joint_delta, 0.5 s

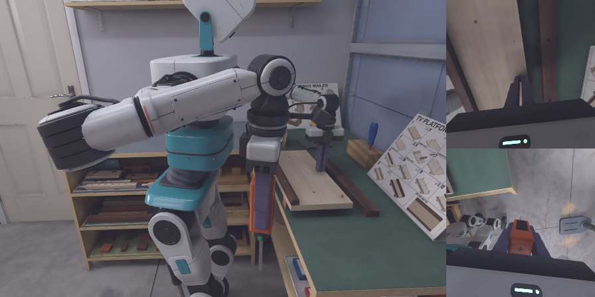R joints 92 95 -75 125 -80 104 32, 297 -421 232, -1 0 -100, -2 -100 0, 42. L joints 71 40 -81 100 75 -90 -15, 461 180 68, 0 0 -100, 96 27 0, 6. Torso joints 386. Base. Camera 338 -871 542, -23 90 -36, 97 24 -2

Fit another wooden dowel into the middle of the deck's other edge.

R501499502500501502501490 L501500501501502498500515 B500500500
